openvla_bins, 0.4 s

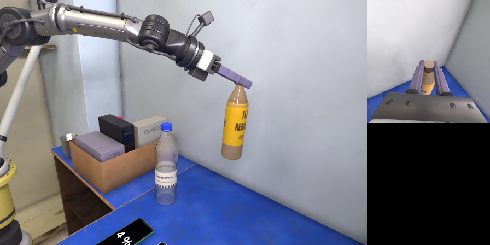R 145 -99 548, 86 33 40, 28 34 -90, 23. Camera 518, 4 -94 -35

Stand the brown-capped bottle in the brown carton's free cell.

84 80 170 129 103 117 0
